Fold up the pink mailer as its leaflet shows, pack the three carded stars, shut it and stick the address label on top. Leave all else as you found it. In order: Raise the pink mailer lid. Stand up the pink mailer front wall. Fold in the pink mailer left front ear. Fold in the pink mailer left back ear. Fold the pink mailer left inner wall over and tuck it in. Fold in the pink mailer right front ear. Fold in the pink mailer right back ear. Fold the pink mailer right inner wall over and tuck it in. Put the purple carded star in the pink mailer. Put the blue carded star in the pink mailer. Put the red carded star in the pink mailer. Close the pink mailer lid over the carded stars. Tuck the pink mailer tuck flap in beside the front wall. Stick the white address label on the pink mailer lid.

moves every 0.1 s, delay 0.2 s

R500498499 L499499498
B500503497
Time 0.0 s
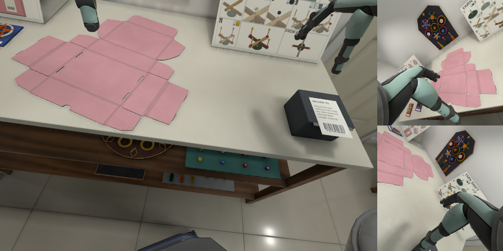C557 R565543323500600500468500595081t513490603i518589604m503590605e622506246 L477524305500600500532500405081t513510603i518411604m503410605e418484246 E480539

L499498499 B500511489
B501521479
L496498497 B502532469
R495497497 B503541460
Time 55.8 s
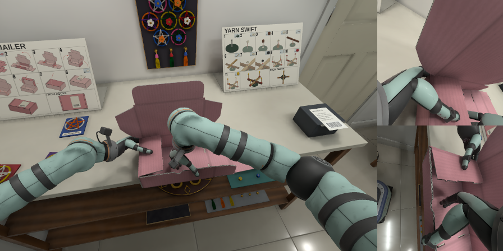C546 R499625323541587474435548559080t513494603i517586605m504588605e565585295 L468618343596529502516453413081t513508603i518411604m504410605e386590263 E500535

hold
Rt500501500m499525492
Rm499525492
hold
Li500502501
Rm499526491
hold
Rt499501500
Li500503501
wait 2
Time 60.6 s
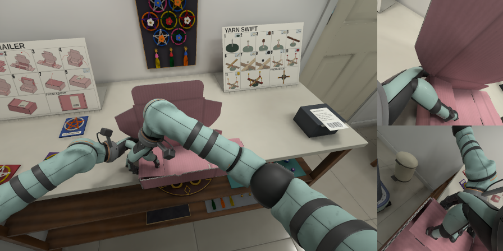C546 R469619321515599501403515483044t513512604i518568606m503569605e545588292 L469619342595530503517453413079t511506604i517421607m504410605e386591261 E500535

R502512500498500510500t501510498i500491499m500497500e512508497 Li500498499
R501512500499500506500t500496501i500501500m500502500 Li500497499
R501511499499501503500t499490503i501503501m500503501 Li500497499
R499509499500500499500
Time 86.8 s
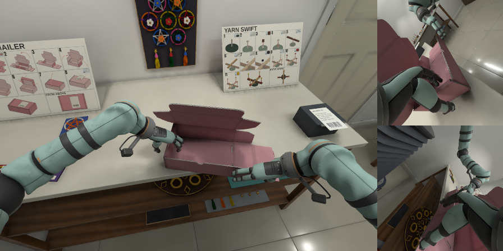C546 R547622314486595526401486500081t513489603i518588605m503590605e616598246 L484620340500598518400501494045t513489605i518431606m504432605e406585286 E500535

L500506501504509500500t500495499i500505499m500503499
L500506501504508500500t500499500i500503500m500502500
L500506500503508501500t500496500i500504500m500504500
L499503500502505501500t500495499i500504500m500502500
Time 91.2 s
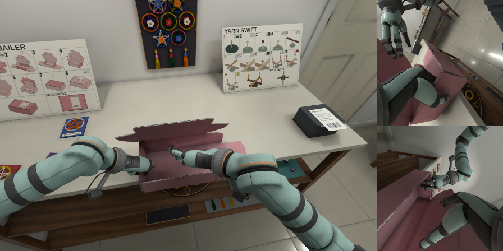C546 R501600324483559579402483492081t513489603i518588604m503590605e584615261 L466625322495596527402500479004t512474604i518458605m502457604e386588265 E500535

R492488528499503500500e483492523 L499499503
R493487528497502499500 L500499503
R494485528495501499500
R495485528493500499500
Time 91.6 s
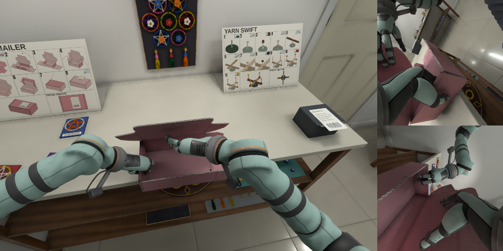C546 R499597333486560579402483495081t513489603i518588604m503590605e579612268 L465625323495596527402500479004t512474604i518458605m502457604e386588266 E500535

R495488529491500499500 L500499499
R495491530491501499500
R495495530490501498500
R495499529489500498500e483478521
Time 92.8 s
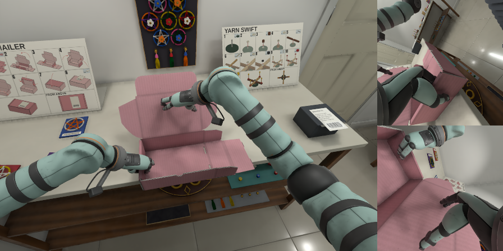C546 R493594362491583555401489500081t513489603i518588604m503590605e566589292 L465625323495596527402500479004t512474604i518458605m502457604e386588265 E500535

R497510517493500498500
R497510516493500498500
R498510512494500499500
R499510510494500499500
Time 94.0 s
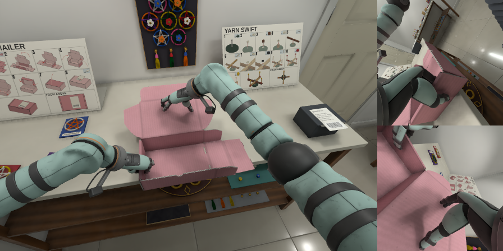C546 R491605374493593537400492502081t513489603i518588604m503589605e553577298 L465625323495596527402500479004t512474604i518458605m504457604e387588265 E500535

hold
hold
R503485487507500501500
R505472475514500502500
R507472466516500503500
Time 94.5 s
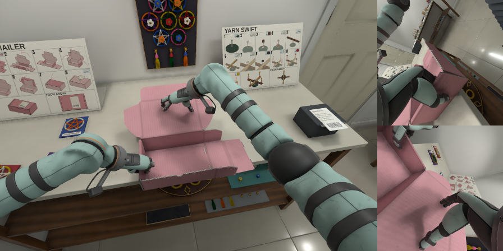C546 R492602372493591541400492501081t513489603i518588604m503589605e557580297 L466625323495596527402501479004t512474604i518458605m505457604e387588265 E500535

R508478462516500503500m501500501
R508485459516500503500
R508492457515499503500m501500500e521532473
R511497456511499503500
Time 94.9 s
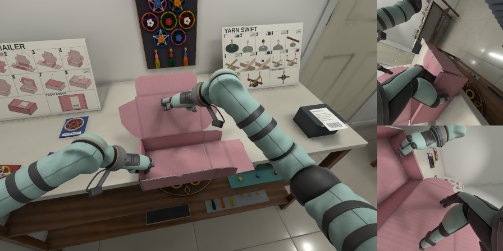C546 R494593357490578562401487499081t513489603i518588604m503590606e570593289 L465625323495596527402500479004t512474604i518458605m505457604e386588265 E500535

R516501457m500500499
R522504458496499500500
R524504462489498500500
R516502476491499500500
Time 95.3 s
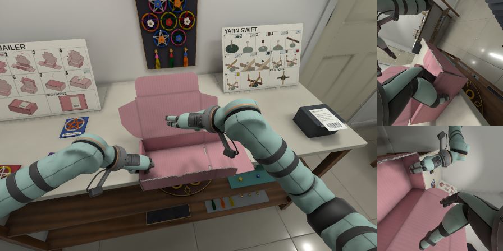C546 R500593341487571569401485497081t513489603i518588604m504589605e577602281 L465625323495596527402500479004t512474604i518458605m505457604e387588266 E500535

R506500491
hold
hold
Lt503477491
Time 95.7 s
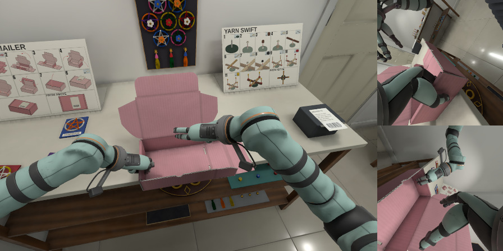C546 R505594333487577562401485498081t513489603i518588604m504589605e585602277 L465625323495596527402500479004t512474604i518458605m505457604e386588266 E500535

hold
Lt501488496i499509496m500503498
Lt499500500i500500501m500501500
Lt500501500i500499500m500499500
Lt500501500i500498500m500498500
Lt500501500i500498500m500497500
Lt500502500i500497500m500497500
Lt500508499i501484500m500489500
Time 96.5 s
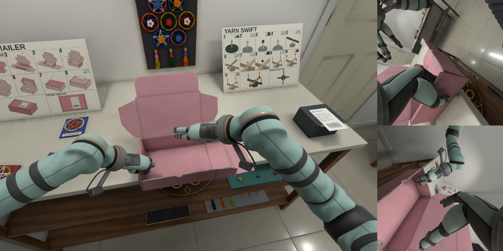C546 R505594333487578562401485497081t513489603i518588604m504589605e585602277 L465625323495596527402500479008t512476604i518456605m505455604e386588266 E500535

Lt500508500i499485499m499488501
Lt501504500i499489499
Lt501499501i499496500
L501494499t501501500i500496500m499494500e502501502
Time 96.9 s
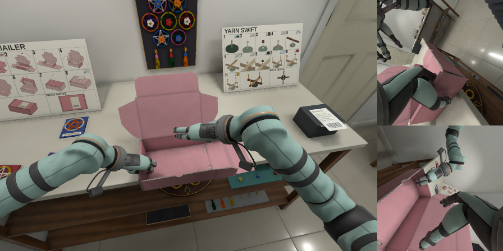C546 R505594333487578562401485497081t513489603i518588604m504589605e585602277 L465625323495596527402500479026t512483604i518443605m505445605e387588265 E500535

L501485499t500507500i500491500m499490500e501496504
L500478500499499500500t500514500i500486500m500485500e499490508
L500475500497498500500t500518500i500483500m500483500
R512502494497499500500e507501495 L500472500495497499500t500519500i500481500m500482500
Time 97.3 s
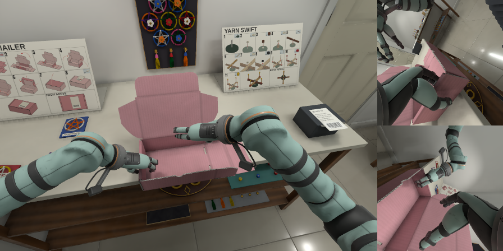C546 R505594333487578562401485497081t513489603i518588604m504589605e585602277 L465621323495596526402500479037t513485604i518436605m503436605e386586267 E500535

R531507485491499500500e525499486 L501467501492496497500t500517499i500485500m500482500
R543511478488499499500e537496479 L508471506489494497500
R547512477487499499500e540493476 L520482515489491497500i500495499
R548513478486499499500e539491473 L529491523490490497500
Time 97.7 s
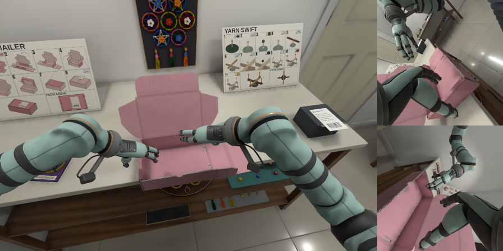C546 R511596330486581556401485498081t513489603i518588604m504589605e591602274 L466611323496598519403501475076t513505605i518416605m504417606e386579271 E500535

R547514477486499499500 L533497527490489497500
R545517479487499499500 L528511523493491498500
R541524481488499499500 L516533514
R532534486492500499500e511507469 L508546507
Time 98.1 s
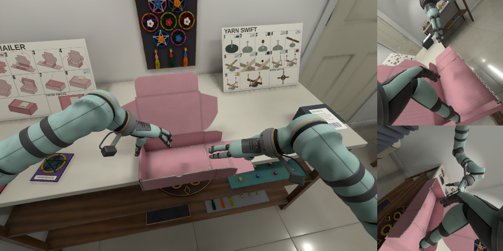C546 R534604318486592537401485499081t513489603i518588604m504589605e611598258 L478607334499600500409499459081t512510603i518411604m504410606e399578285 E500535

R520544494496500499500e497519472 L504548504
R510538498e492517482 L502541503
R504517499 L501529501
L500516499
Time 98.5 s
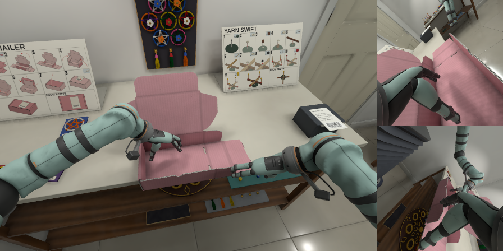C546 R546620313486595528401486500081t513489603i518588604m504589605e612603245 L482626338499600498409499458081t512510603i518411604m504410606e405589283 E500535

L499508498
L499507499
hold
Lt500501500
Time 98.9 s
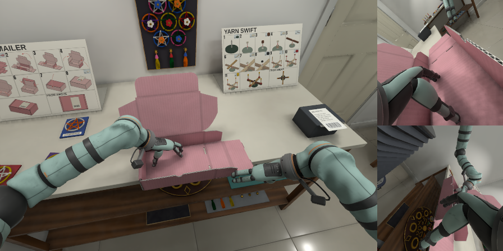C546 R547622314487595528401486500081t513489603i518588604m504589605e612603246 L483631339501600501409501458081t512510603i518411604m503410604e406591283 E500535

hold
R499499500
R499499501
hold
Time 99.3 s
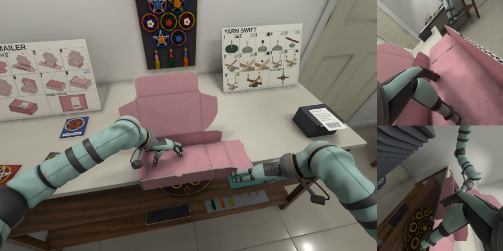C546 R546623314487595528401486500081t513489603i518588604m504589605e612603246 L483631339502600501409502458081t513511603i518411604m504411604e405591282 E500535

Lm500499502
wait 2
R500508503
R501515506 Lm500498501
R503511513
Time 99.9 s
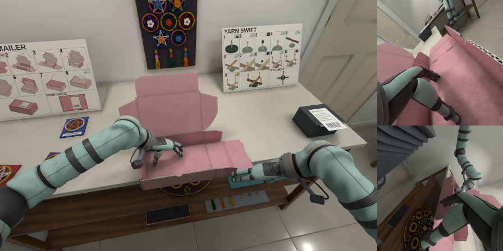C546 R546623314487595528401486500081t513489603i518588604m504589605e611604246 L483631339502600501409502458081t513511603i518411604m504411605e405591282 E500535

R503503519
R499499522
R496498522 Lt500499500
R492498521498500500500
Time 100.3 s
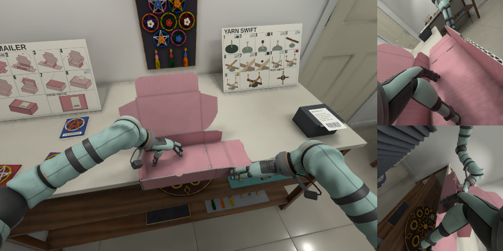C546 R547627321487595527401486500081t513489603i518588604m504590605e609604251 L482631339502600501409502458081t513511603i518411604m504411605e405591282 E500535

R487498520495500500500e485498526
R480497518491499499500m498500501 Lm500497501
R474496516487499497500
R471495511486499493500m498501500
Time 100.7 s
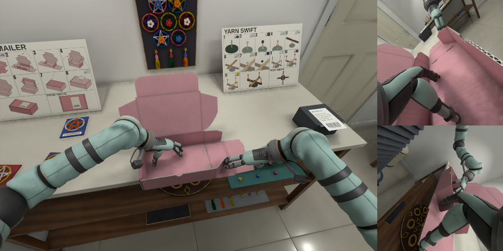C546 R542627330487597522401486500081t513489603i518588604m504589605e603603263 L482631339502600501409502458081t513510603i518411604m504411605e405591282 E500535

R472494504486499490500 Lm499497501
R473494497486499490500
R475495491488500491500m500501500
R477496483493501494500m501500500 Lt500501500
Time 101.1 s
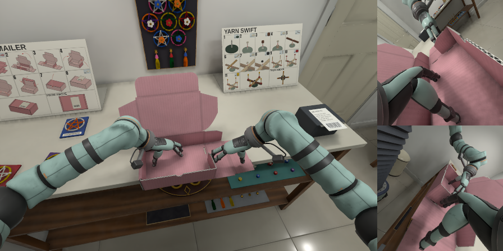C546 R531625333498600500400498500081t513489603i518588605m502589605e595595279 L483631339502600501409502458081t513510603i518411604m504411605e406591282 E500535

R482495480496500498500i500502499
R499483497498500500500i500503499 Lm499497501
R516470519
R526471529
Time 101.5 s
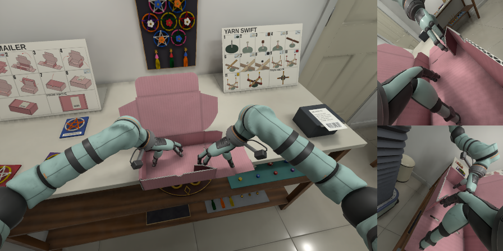C546 R522623326506599490400506500081t513489603i517587605m503590605e593591283 L483631338502600501409502458081t513511603i518411604m503410605e406591282 E500535

R531478531e502482510
R535489534i501500500
R536500537i500499500
R533506540501501500500 Lm499497500
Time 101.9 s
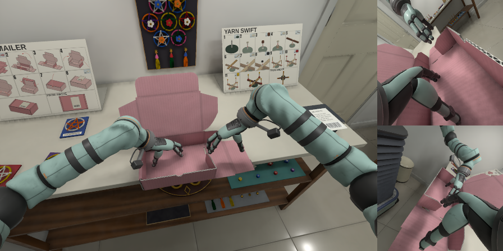C546 R534612339505599489400505500081t513489603i518590604m503590605e594582288 L483631339502600501409502458081t513511603i518411604m503411606e405591282 E500535

R527509541503503501500
R516514541506508503500
R506517537508512504500
R494515526508510503500
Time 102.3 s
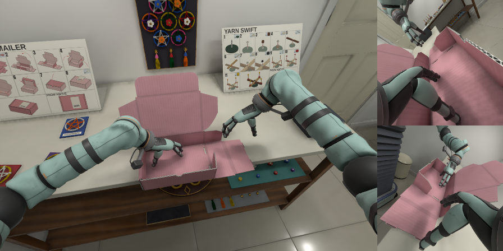C546 R547615356502600491400503504081t513489603i518589604m503590605e587578293 L483631338502600501409502458081t513511603i518411604m504411605e405591282 E500535

R485512515506507502500
R480508506 Lt500499501
R480505498 Lm499496501
R489503490
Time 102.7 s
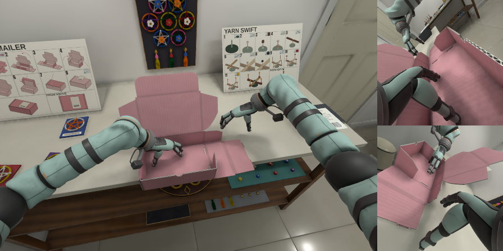C546 R544621366497600499401497516081t513489603i518589604m503590605e582579294 L483631338502600501409502458081t513511603i518411604m503410605e405591282 E500535

R501501484
R507499480
R507499478501500501500 Lm499497500
R504500477504500500500
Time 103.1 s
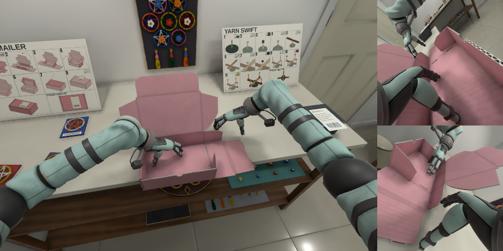C546 R540622361497600501401497517081t513489603i517589604m503590605e587585290 L483631338502600501409502458081t513510603i518411604m504410606e406591282 E500535

R500501476506500499500
R493504473509500498500
R485507471511500498500i501499501
R477509475510500499500
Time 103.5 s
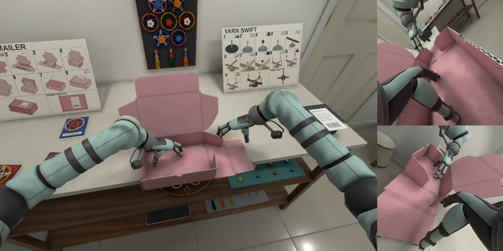C546 R540623351499600509402497518081t513489603i517589604m503590605e596592280 L482631338502600501409502458081t513510603i518411604m504410605e405591282 E500535

R472510481509500499500i502500500
R468508491
R465505500502500500500i500501500
R467502509
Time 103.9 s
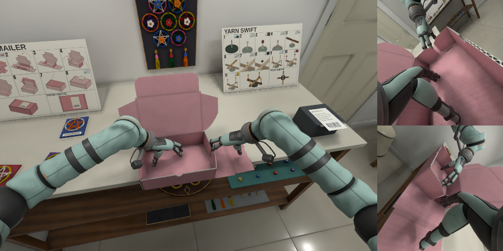C546 R530627342501597523402497518081t513489603i518588605m503589605e595599275 L482631339502600501409502458081t513510603i518411604m503410605e405591282 E500535

R475501513
R499499502e495502501
R523497489m500502499
R535494490
